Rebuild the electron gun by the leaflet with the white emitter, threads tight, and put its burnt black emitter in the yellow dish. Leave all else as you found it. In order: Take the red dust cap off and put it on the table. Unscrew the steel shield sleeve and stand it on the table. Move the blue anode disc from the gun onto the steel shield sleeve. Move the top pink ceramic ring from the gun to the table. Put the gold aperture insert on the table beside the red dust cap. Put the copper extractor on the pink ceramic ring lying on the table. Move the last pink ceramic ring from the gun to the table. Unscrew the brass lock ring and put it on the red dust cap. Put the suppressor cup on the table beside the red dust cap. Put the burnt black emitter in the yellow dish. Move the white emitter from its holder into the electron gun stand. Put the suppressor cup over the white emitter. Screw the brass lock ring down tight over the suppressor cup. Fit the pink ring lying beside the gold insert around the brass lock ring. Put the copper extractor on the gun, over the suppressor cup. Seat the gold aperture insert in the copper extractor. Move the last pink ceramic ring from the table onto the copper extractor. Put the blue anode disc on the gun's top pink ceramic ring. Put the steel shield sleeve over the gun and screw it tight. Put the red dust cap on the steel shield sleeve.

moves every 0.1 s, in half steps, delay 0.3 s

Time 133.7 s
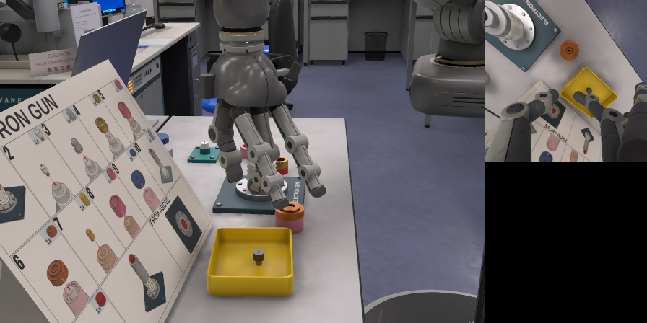C520 R495584454499600500557500418027t500474676i530622659m500524678r470621660e548501537

R477488608
R477492610
R477496608
R475498607e506478570
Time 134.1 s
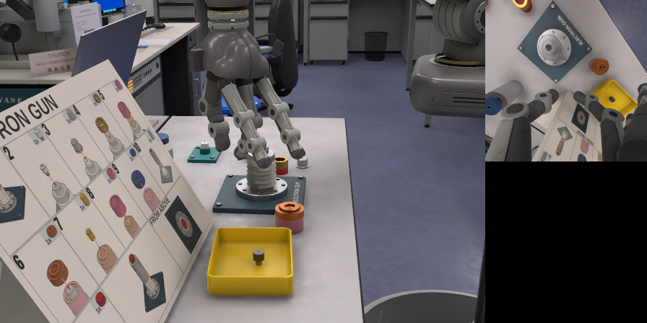C520 R490580478500600500557500418027t500474676i530624657m500524678r470624657e547488556

R477500608
R477504608
R477508606
R475514607
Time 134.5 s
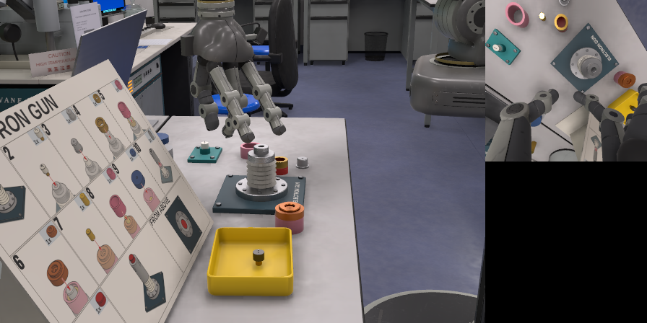C520 R485579502500600500557500418027t500474676i530624657m500524678r470624657e549481572

R477520606500500500500
R478526604
R480538592
R483552574
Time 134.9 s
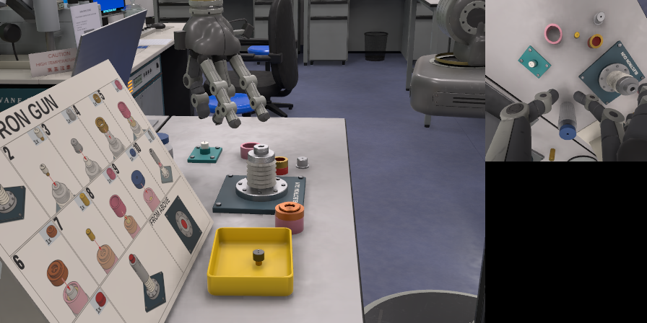C520 R480581526500600500557500418027t500474676i530624657m500524678r470624657e551477585

R490552547
R497546520
R499528504
R500510500
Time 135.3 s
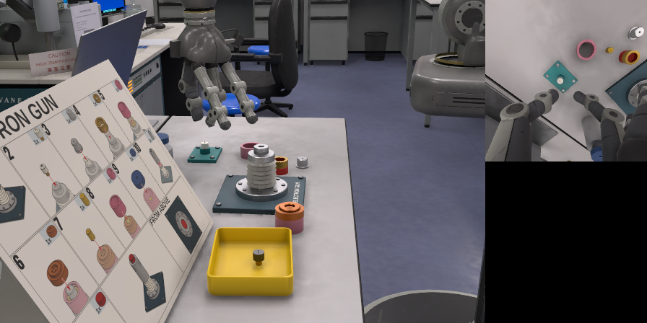C520 R475589546500600500557500418027t500474676i530624657m500524678r470624657e550478595

hold
hold
R502518500
R502534498
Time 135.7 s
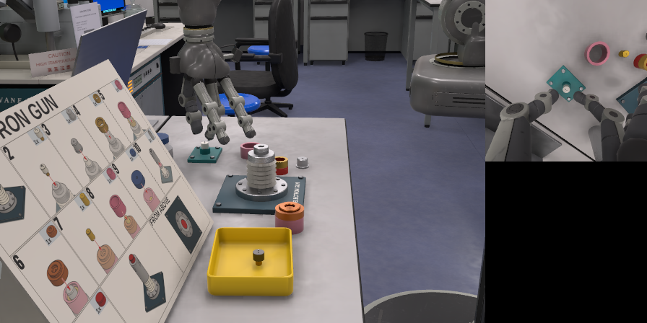C520 R474596549500600500557500418027t500474676i530624657m500524678r470624657e548481596

R502534498
R500522500
R502512500
hold
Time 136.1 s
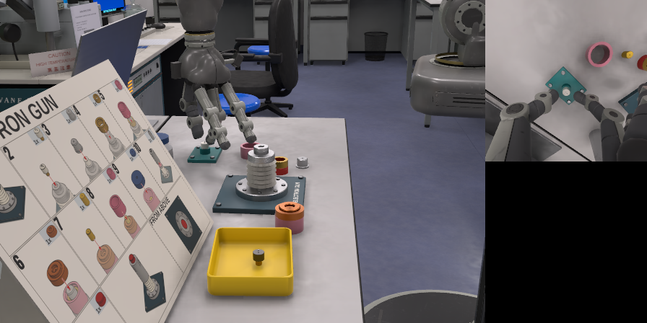C520 R475600549500600500557500418027t500474676i530624657m500524678r470624657e547482596

hold
hold
Rt500505500m500495500
hold
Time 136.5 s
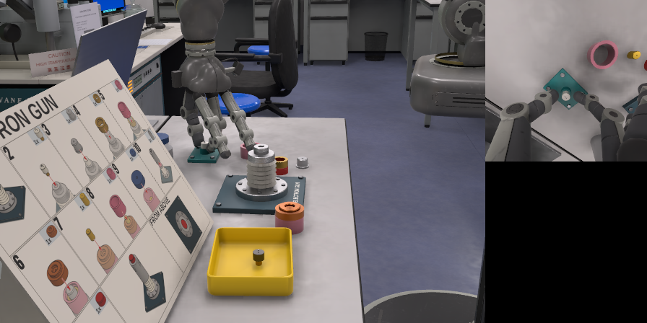C520 R475603549500600500557500418027t500474676i530624657m500524678r470624657e546484596

Rt500505500m500495500
Rt500505500m500495500
Rt500505500m500495500
Rt500505500m500495500
Rt500501500m500498499
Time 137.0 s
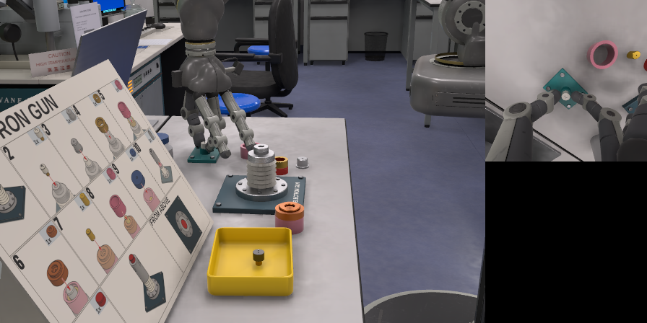C520 R475603549500600500557500418017t500478676i530624657m500519678r470624657e546483596

Rt500503498i500498502m500493497r500498502
Rt500506497i500494505m500489495r500493506
Rt500507497i500493506m500488495
R500494500t500507497i500492506r500492506
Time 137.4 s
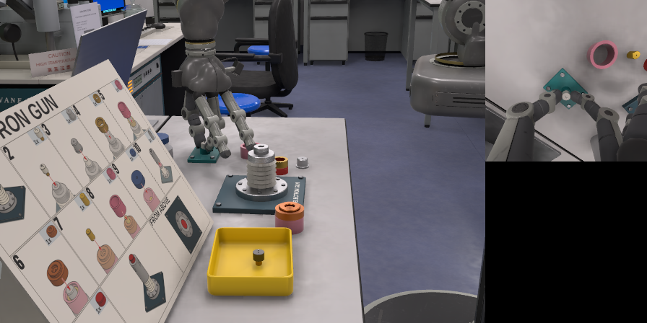C520 R475603549500600500557500418013t500481676i530624657m500517679r470624657e546483596

R500482500i500492506r500492506
R503464494i500492506r500492506
R509448483i500492505r500492505
R519442463i500492505r500492505
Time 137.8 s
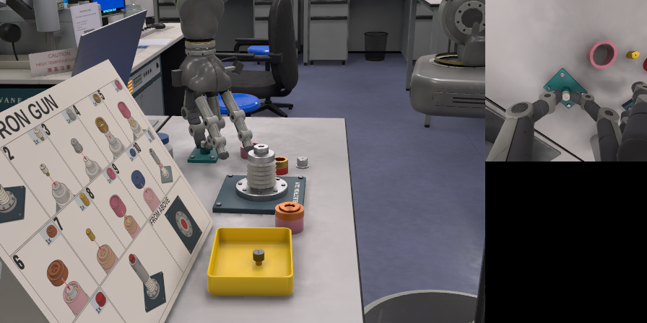C520 R475602549500600500557500418011t500482675i530617663m500516678r470616664e546483596

R533442437i500492505r500492505
R543450418i500492505r500492505e519478471
R546458413i500492504m500488496r500493504
R546464413i500492504r500496502
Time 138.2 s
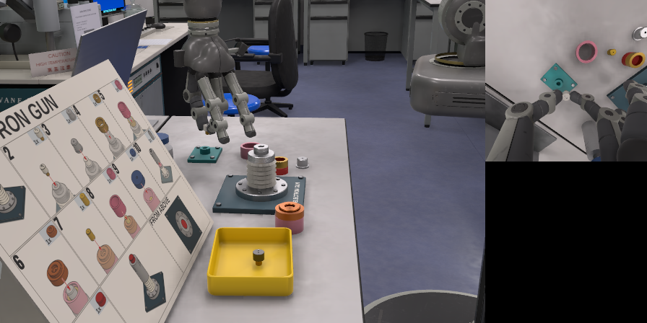C520 R478591543499600500557500418011t500482675i530607670m500516678r470607670e550478594

R547468409
R547474407i500496502r500498501
R547480407
R546486411
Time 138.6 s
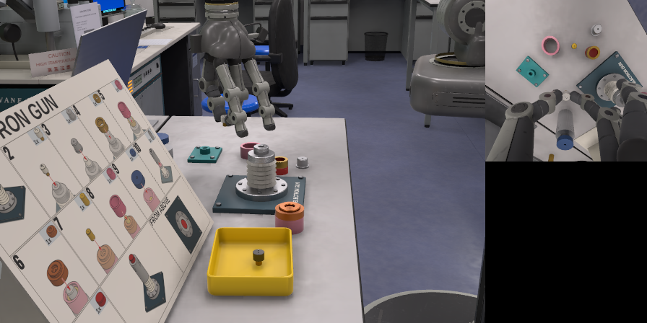C520 R488581523499600500557500418011t500482675i530598675m500516678r470599675e555474587

R543492416
R534502433
R522514457
R512516480
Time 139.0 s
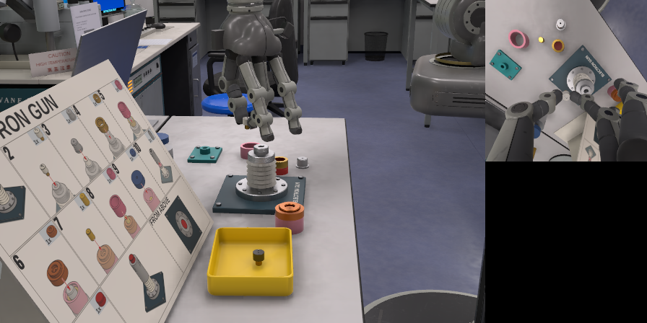C520 R499577503500600500557500418011t500482675i530595676m500516678r470598675e556473576

hold
hold
hold
hold
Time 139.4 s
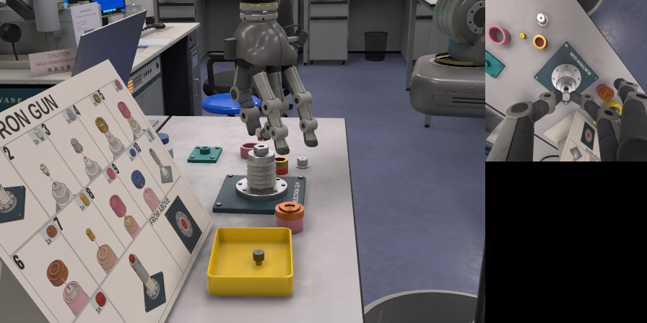C520 R503580494500600500557500418011t500482675i530595676m500516678r470598676e555475570

R500504500
R502508500
R502514500
R500516500
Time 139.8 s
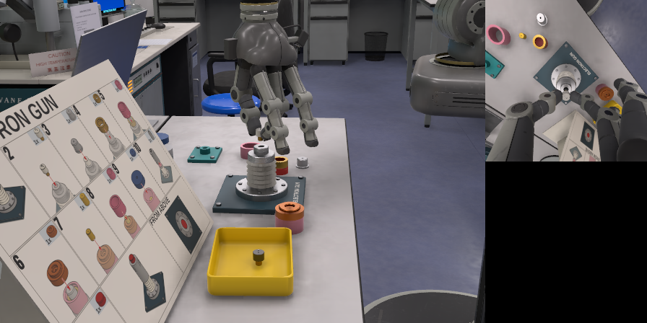C520 R503580494500600500557500418011t500482675i530595676m500516678r470598676e555475571

R500516500
R500514500
R500508500
R500502500
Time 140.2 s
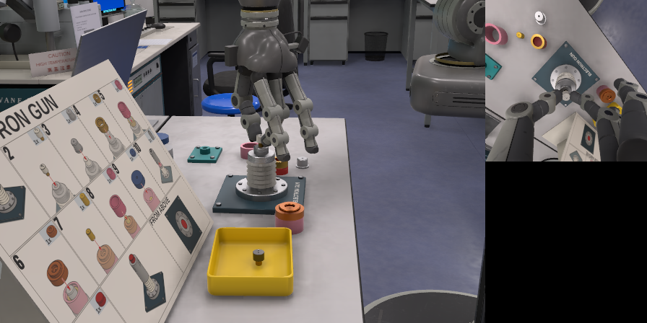C520 R503583494500600500557500418011t500482675i530595676m500516678r470598676e554476570

hold
hold
Rt500503499m500494498
Rt500500501m500499500
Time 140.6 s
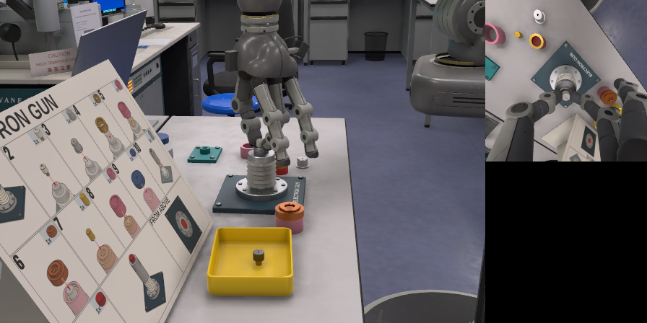C520 R503584494500600500557500418011t500482675i530595676m500516678r470598676e554476570

Rt500498500m500502500
R500498500t500497500m500503500
R500484500t500496499m500504499
R501468504t500492500i500508496m500508500r500508496
R512464522500498500500i500519490r500516491
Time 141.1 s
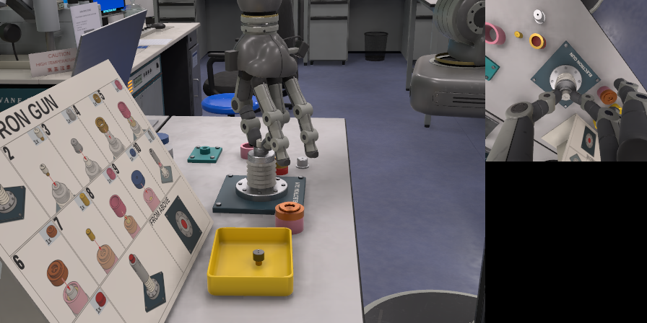C520 R503584494500600500557500418013t500480676i530595676m500517678r470598676e554476570

R525470543500494500500i500520488r500520487
R536490563500490500500i500516489r500515489
R546514575500490498500i500510492m500501500r500509492
R547530579500490498500i500509492m500501500r500509492
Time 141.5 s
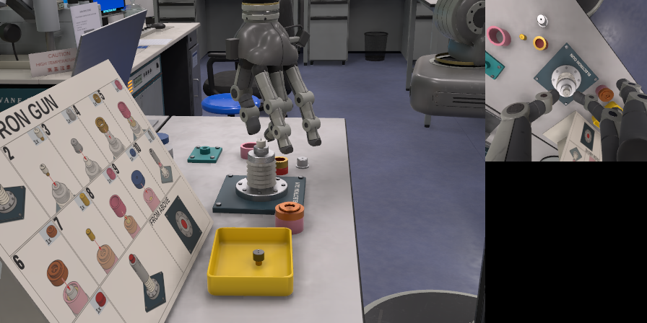C520 R504579496500600500558500418026t500474676i530603673m500524678r470605672e557473572

R545536577500490500500i500507494r500508493
R544544575502490500500
R540550570502490498500r500503497
R532552559500492498500r500505496
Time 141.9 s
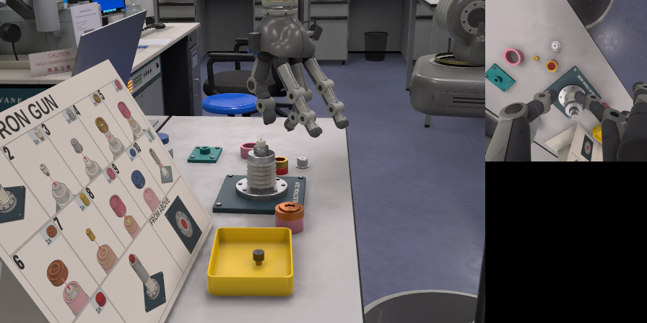C520 R513581512500600499564500423031t500472676i530620661m500526678r470617664e566465582

R527552545500494498500e494504521
R517544527r500503497
R506534511500498500500r500505496
R502518502
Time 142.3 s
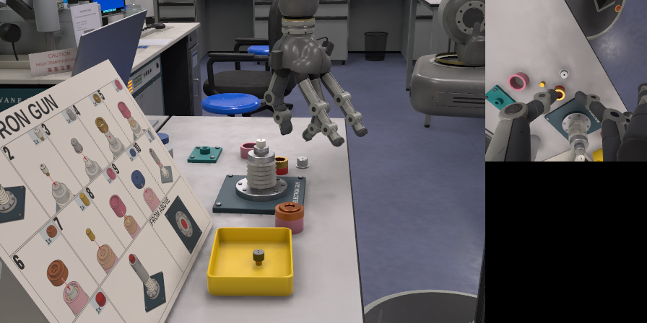C520 R522591527500600500570500428031t500472676i530624657m500527678r470619662e571462588

hold
hold
Rr500502498
R500502500
